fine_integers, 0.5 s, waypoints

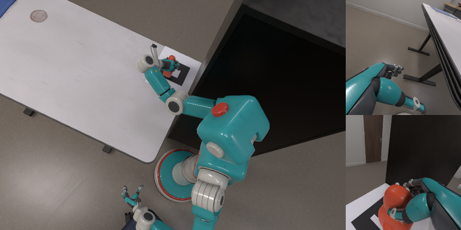R 339 -345 899, -5 -69 -72, -98 -11 18, 36, tips 10 7 82, 13 53 83, 3 53 83, -9 50 80, -18 49 72. L 278 211 760, 17 -86 -47, -83 -38 40, 63, tips 10 8 81, 14 -69 82, 3 -70 83, -8 -70 80, -19 -69 68. Camera 255 209 1707, -1 -36 -93, -92 -35 15
33912,-34544,89871,18857,-15729,5739,3601,970,716,8210,1339,5343,8263,288,5272,8274,-855,4989,8006,-1816,4862,7227,27831,21113,75982,19449,-9440,7751,6340,994,759,8134,1394,-6943,8211,261,-6974,8270,-830,-7025,8021,-1858,-6865,6761

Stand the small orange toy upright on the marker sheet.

31584,-37141,87405,18542,-16018,5580,2218,1012,3013,7712,1393,4126,8082,326,4549,8138,-819,4743,7946,-1811,4852,7227,27828,21075,75991,19456,-9449,7756,6340,994,756,8135,1394,-6941,8211,261,-6972,8271,-831,-7025,8021,-1858,-6864,6761
